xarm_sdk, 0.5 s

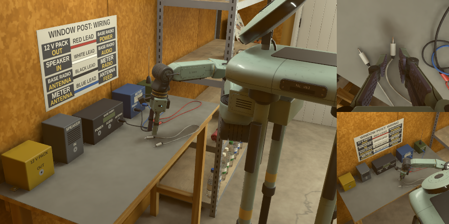R 572 38 898, 9 11 -99, 74 -68 0, 24. Base. Camera -190 1105 1531, 50 -77 -39, -83 -55 3
arm.set_servo_cartesian([572.0, 37.6, 897.7, -179.8, -8.0, 47.5])
arm.set_gripper_position(172)
base.move(0.0, 0.0, 0.0)

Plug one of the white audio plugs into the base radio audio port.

arm.set_servo_cartesian([574.0, 40.0, 869.7, -179.9, -4.5, 47.5])
